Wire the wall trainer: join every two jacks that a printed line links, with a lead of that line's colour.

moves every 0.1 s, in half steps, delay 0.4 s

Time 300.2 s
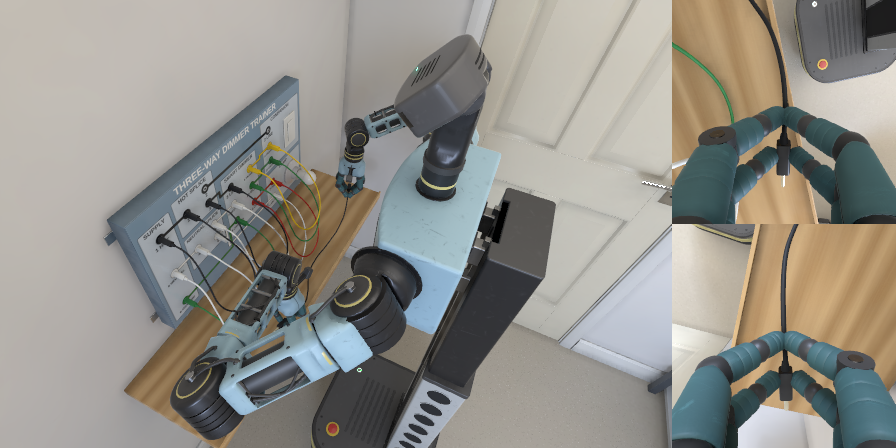C547 R522725497496600496400496508000t519495630i519506631m481513631r481490631e595640501 L485731387501600506573504432000t519505631i519495632m481488631r481511631e460664313

R465394461498454504500 L492384562504550502500
R461396463500454504500 L482384560504550502500
R457400463500452506500 L475386553504550502500
R453402465498452506500 L465388549506550502500
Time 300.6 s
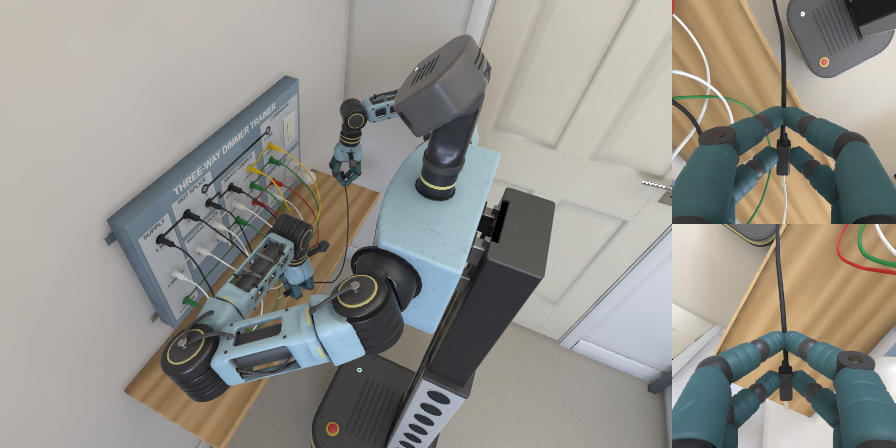C547 R518709491495600495401494484000t519495630i519506631m481513631r481490631e595639501 L488714396501600507554505416000t519505631i519495632m481488631r481511631e456660322

R449406465498452504500e428502516 L455390541506550502500
R443408467498454504500e416498514 L445394535506550502500
R435414468500454504500 L435398526504550502500
R429420470500454506500 L425406520504548504500
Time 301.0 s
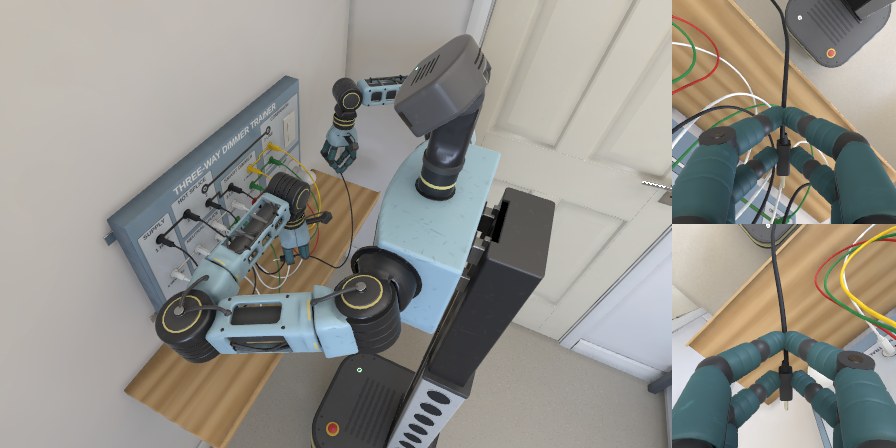C547 R511690485494600493411491455000t519495630i519506631m481512631r481490631e588639504 L485692407502600509524508403000t519505631i519495632m481488631r481511631e453649334

R421428470500452506500 L414414512504548504500
R417434470498454506500 L404426506506548504500
R419446470500456504500 L398444499506546504500
R425456472500462504500e432494490 L402462496504542502500e500456486
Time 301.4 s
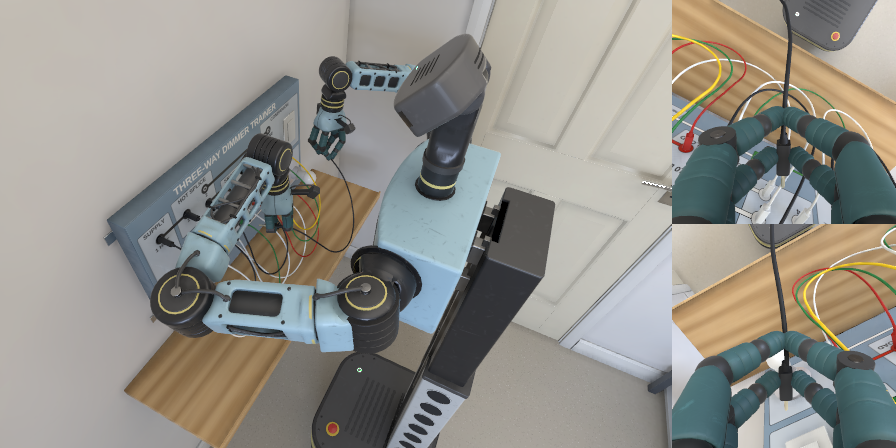C547 R501675480494599491426489433000t519495630i519506631m481512631r481490631e573639506 L476675413504599510495511401000t519505631i519495632m481488631r481511631e452641337

R441470476500470504500e432490484 L422480494504532502500
R460480483500480504500 L444490493502520504500
R480488489 L472498493502510504500
L488500496
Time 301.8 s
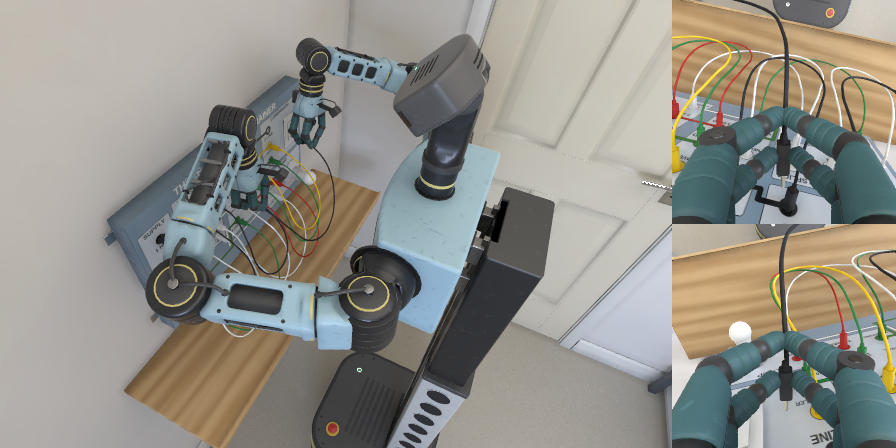C547 R489665476494599488444487418000t519495630i519506631m481512631r481490631e560638505 L462664415506599511471513405000t519505631i519495632m481488631r481511631e452637337

R500498498 L498500498
hold
L502498498500500500500
hold
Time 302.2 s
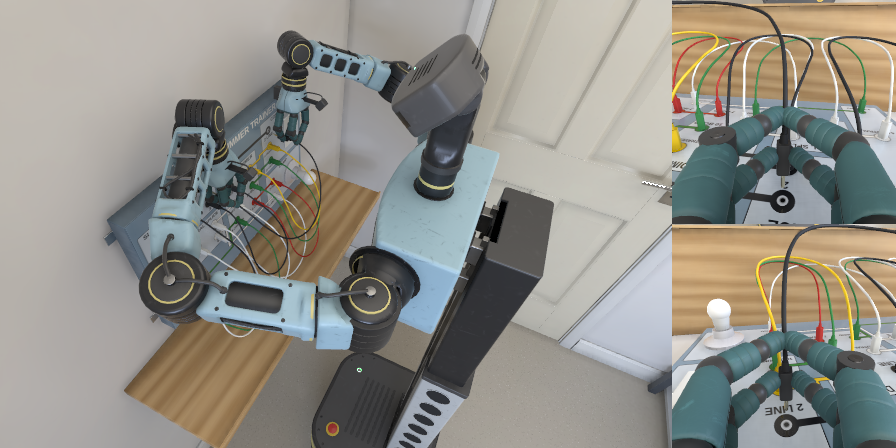C547 R480661473494599487456486411000t519495630i519506631m481512631r481490631e551636502 L450662414507599512457514411000t519505631i519495632m481488631r481511631e452632335

hold
R496492502500500498500 L498496502500498498500
R492488506498502496500e484488494 L492492508498498496500
R488488508e484480494 L488494510
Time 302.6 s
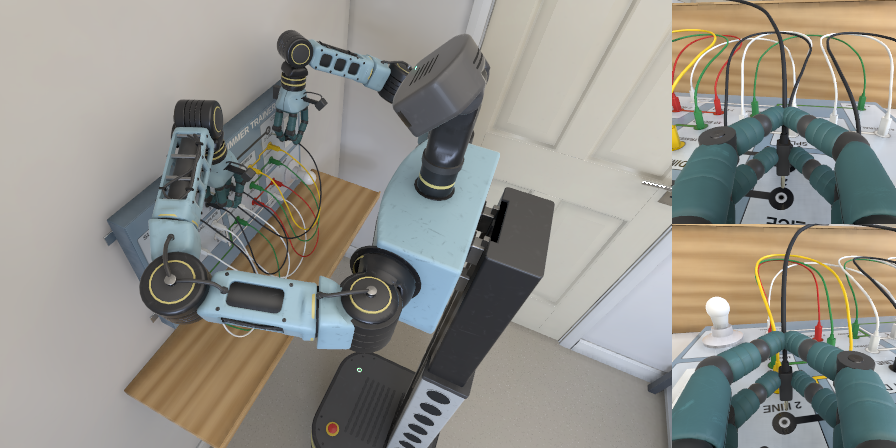C547 R480661473494599487457486411000t519495630i519506631m481512631r481490631e551636502 L450662414506599512457513411000t519505631i519495632m481488631r481511631e452632335

R488494508e490480496 L488498508
R490500504 L492502504
R494502502 L494502502
R496502500502500504500 L494500500502498504500
